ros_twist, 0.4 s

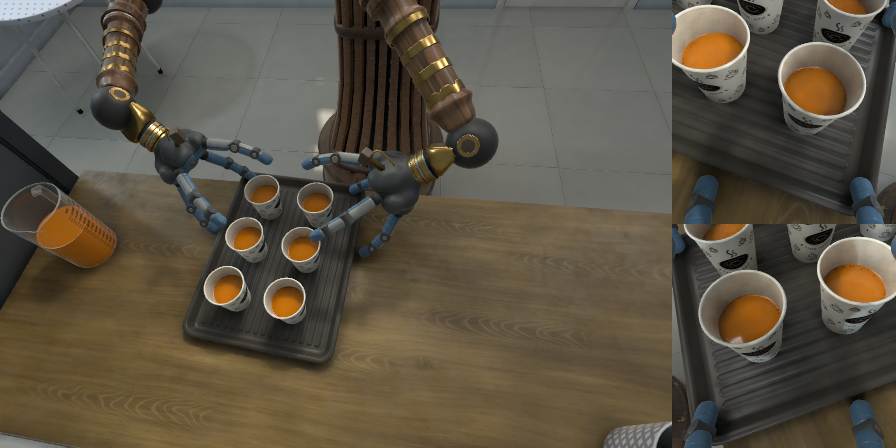R 796 -261 85, 27 77 -57, 46 -63 -63, 195, tips 0 -110 179, 109 0 179, 1 108 179, -109 0 179. L 809 -34 84, 17 -80 -58, -53 -57 63, 195, tips 0 110 179, 110 0 179, 1 -108 179, -110 0 179. Camera 1185 64 717, -47 -14 -87, -14 99 -8

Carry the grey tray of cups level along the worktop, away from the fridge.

right_twist: {linear: {x: 0.001, y: 0.014, z: 0.003}, angular: {x: 0.00, y: 0.00, z: 0.00}}
right_gripper: {position: 0.195}
right_thumb: {thumb_x: 0.000, thumb_y: 0.000, thumb_z: 0.000}
right_index: {index_x: 0.000, index_y: 0.000, index_z: 0.000}
right_middle: {middle_x: -0.003, middle_y: 0.003, middle_z: -0.002}
right_ring: {ring_x: 0.000, ring_y: 0.000, ring_z: 0.000}
left_twist: {linear: {x: -0.003, y: -0.014, z: 0.002}, angular: {x: 0.00, y: 0.00, z: 0.00}}
left_gripper: {position: 0.195}
left_thumb: {thumb_x: 0.000, thumb_y: 0.000, thumb_z: 0.000}
left_index: {index_x: 0.000, index_y: 0.000, index_z: 0.000}
left_middle: {middle_x: -0.002, middle_y: -0.003, middle_z: -0.001}
left_ring: {ring_x: 0.000, ring_y: 0.000, ring_z: 0.000}
